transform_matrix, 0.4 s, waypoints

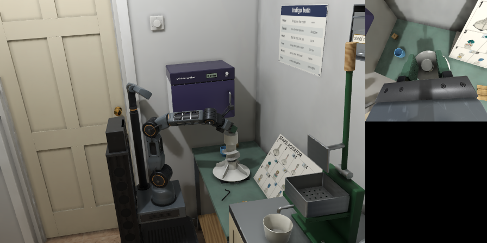R 477 -59 297, 72 34 -60, 44 -90 1, 41. Base. Camera 8 -1577 963, 12 93 -36, 99 -15 -6
matrix: 0.540 0.435 0.720 0.477 0.269 -0.900 0.343 -0.059 0.797 0.008 -0.603 0.297; gripper: 0.041
base: 0.000 0.000 0.000

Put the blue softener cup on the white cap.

matrix: 0.541 0.431 0.722 0.462 0.261 -0.902 0.344 -0.057 0.800 0.002 -0.601 0.317; gripper: 0.076
base: 0.000 0.000 -0.001
